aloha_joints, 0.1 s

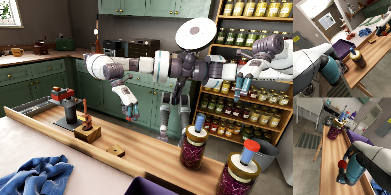R joints -30 91 73 129 95 -54 0, 585 -331 112, 6 6 -100, 77 64 8, 18, tips 25 31 133, 26 84 135, 9 55 79. L joints 145 60 -81 125 89 -65 33, 637 121 295, 14 -9 -99, -78 60 -17, 0, tips 29 -55 100, 26 -59 153, 8 -54 93. Torso joints 286. Camera 1233 -229 532, -91 -4 -41, -7 100 7
[2.535, 1.055, -1.412, 2.189, 1.547, -1.139, 0.581, 0.00, 0.029, -0.055, 0.100, 0.026, -0.059, 0.153, 0.008, -0.054, 0.093, -0.517, 1.582, 1.266, 2.256, 1.656, -0.938, 0.009, 0.16, 0.025, 0.031, 0.133, 0.026, 0.084, 0.135, 0.009, 0.055, 0.079, 0.286]

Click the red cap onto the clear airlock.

[2.534, 1.099, -1.403, 2.205, 1.579, -1.148, 0.548, 0.00, 0.029, -0.055, 0.099, 0.025, -0.059, 0.154, 0.009, -0.054, 0.094, -0.493, 1.678, 1.280, 2.255, 1.633, -0.916, 0.125, 0.03, 0.025, 0.039, 0.130, 0.028, 0.074, 0.131, 0.009, 0.055, 0.079, 0.287]
